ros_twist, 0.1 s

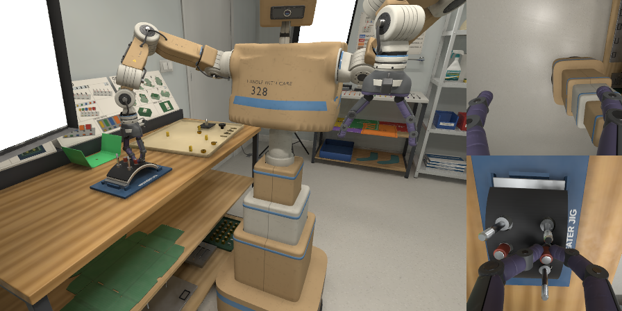R 380 -455 90, -1 0 -100, 1 100 0, 5, tips 0 -9 144, 0 13 145. L 388 332 285, 0 0 -100, 0 -100 0, 126, tips 0 75 146, 0 -74 147. Base. Camera 1064 292 485, -83 -41 -38, -43 90 -2

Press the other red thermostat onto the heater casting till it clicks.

right_twist: {linear: {x: 0.001, y: -0.001, z: 0.038}, angular: {x: 0.00, y: 0.00, z: 0.00}}
right_gripper: {position: 0.000}
right_thumb: {thumb_x: 0.000, thumb_y: 0.000, thumb_z: 0.000}
right_index: {index_x: 0.000, index_y: 0.000, index_z: 0.000}
left_twist: {linear: {x: -0.001, y: 0.004, z: 0.000}, angular: {x: 0.00, y: 0.00, z: 0.00}}
left_gripper: {position: 0.126}
left_thumb: {thumb_x: 0.000, thumb_y: 0.000, thumb_z: 0.000}
left_index: {index_x: 0.000, index_y: 0.000, index_z: 0.000}
cmd_vel: {linear: {x: 0.000, y: 0.000}, angular: {z: 0.00}}
